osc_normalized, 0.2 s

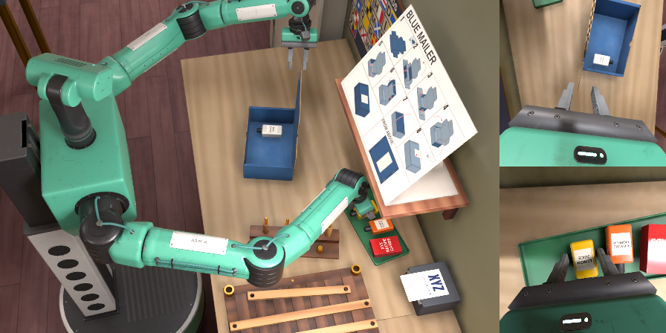R 835 -191 883, 42 5 -91, 11 -99 -1, 57. L 728 255 1097, -8 -29 -95, -95 30 -1, 35. Base. Camera 291 -955 2373, 12 55 -82, 97 -23 -1

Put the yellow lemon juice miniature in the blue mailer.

[0.001, 0.002, -0.003, 0.000, 0.005, 0.001, 0.15, 0.000, 0.000, 0.000, 0.000, 0.000, 0.000, 0.37, 0.000, 0.000, 0.000]
